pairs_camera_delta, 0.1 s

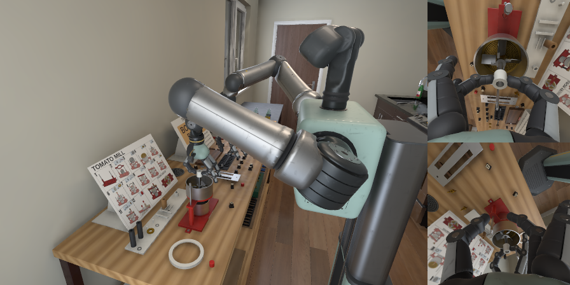R 55 36 1079, -1 94 35, 66 27 -70, 30, tips 0 -25 145, 23 101 131, 0 22 146, -23 101 131. L -58 133 982, 5 91 41, -94 -9 32, 18, tips 0 21 128, 23 -78 145, 0 -15 131, -23 -78 145. Base. Camera 676, 1 -93 -36

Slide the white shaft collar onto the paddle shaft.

R: position x=+0 y=+0 z=+0 grip=+1 thumb thumb_x=+0 thumb_y=+0 thumb_z=+0 index index_x=+0 index_y=+3 index_z=-3 middle middle_x=+0 middle_y=+0 middle_z=+0 ring ring_x=+0 ring_y=+3 ring_z=-3 | L: position x=+0 y=+5 z=+2 rotation rx=+0.1 ry=+0.0 rz=+0.1 grip=-15 thumb thumb_x=+0 thumb_y=-6 thumb_z=-3 index index_x=+0 index_y=+0 index_z=+0 middle middle_x=+0 middle_y=+11 middle_z=-6 ring ring_x=+0 ring_y=+0 ring_z=+0 | base forward=+0 left=+0 turn_left=+0.0
